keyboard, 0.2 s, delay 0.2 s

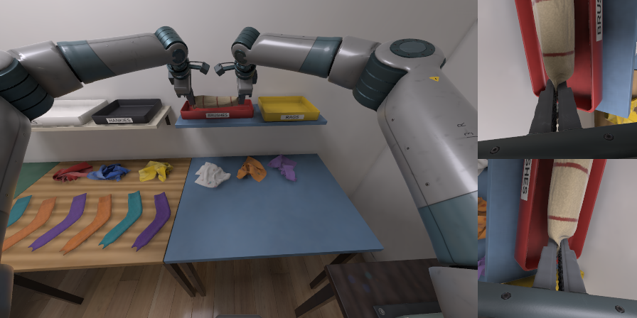R 11 243 700, -5 78 62, -8 -62 78, 4. L -202 244 697, -6 79 61, 7 62 -78, 4. Base. Head 0 39. Camera 664, 0 63 77, 100 0 0

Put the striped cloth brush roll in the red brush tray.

R> f6 w3 z2 L> f6 w1 z2
